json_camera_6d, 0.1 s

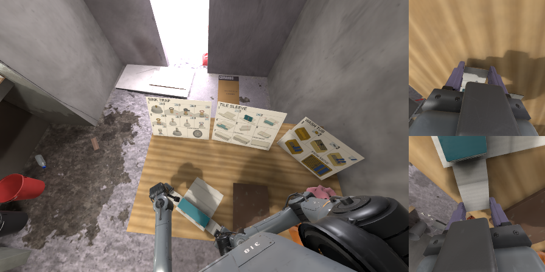R 93 554 804, 0 41 91, 56 -76 34, 56. L -225 357 890, 0 40 91, 56 -76 34, 56. Base. Camera 989, 0 -41 -91
{"right": {"position": [0.093, 0.554, 0.804], "rotation": [-0.827, -0.513, 0.232, 0.563, -0.755, 0.336], "gripper": 0.056}, "left": {"position": [-0.225, 0.357, 0.890], "rotation": [-0.830, -0.511, 0.224, 0.558, -0.758, 0.337], "gripper": 0.056}, "base": [0.000, 0.000, 0.000]}

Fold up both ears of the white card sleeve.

{"right": {"position": [0.085, 0.541, 0.789], "rotation": [-0.826, -0.516, 0.228, 0.564, -0.754, 0.337], "gripper": 0.051}, "left": {"position": [-0.217, 0.354, 0.871], "rotation": [-0.828, -0.511, 0.230, 0.561, -0.757, 0.336], "gripper": 0.051}, "base": [0.000, 0.000, 0.000]}
